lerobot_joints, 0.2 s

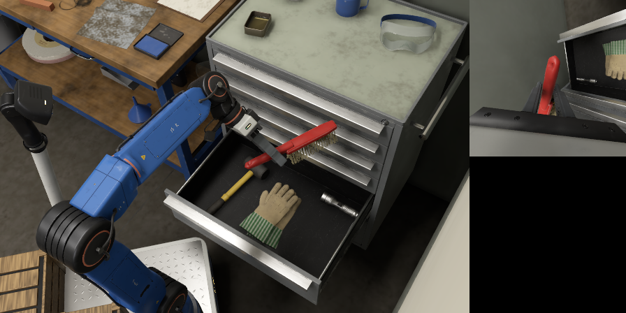R joints -49 -12 113 -46 80 32, 697 122 926, 56 -43 -71, -22 75 -63, 30. Camera 548 -637 2080, 2 57 -82, 98 -17 -9
{"j1.pos": -48.7, "j2.pos": -12.0, "j3.pos": 112.8, "j4.pos": -45.9, "j5.pos": 79.6, "j6.pos": 32.3, "grip.pos": 24}

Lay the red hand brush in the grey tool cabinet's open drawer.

{"j1.pos": -47.1, "j2.pos": -10.8, "j3.pos": 118.3, "j4.pos": -46.7, "j5.pos": 75.1, "j6.pos": 36.6, "grip.pos": 0}
